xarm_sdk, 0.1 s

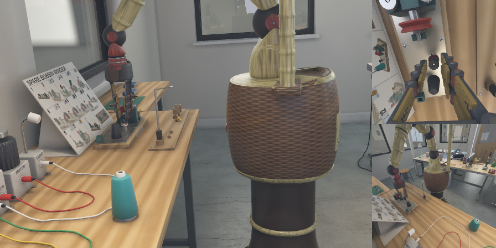R 570 114 95, 0 0 -100, -100 -2 0, 28. Base. Camera -76 1525 471, 27 -92 -28, -96 -26 -7
arm.set_servo_cartesian([569.6, 113.6, 94.6, 179.9, 0.0, -89.0])
arm.set_gripper_position(177)
base.move(0.0, 0.0, 0.0)

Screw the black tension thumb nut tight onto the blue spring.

arm.set_servo_cartesian([569.7, 114.0, 95.0, 179.8, 0.0, -73.5])
arm.set_gripper_position(75)
base.move(0.0, 0.1, 0.0)
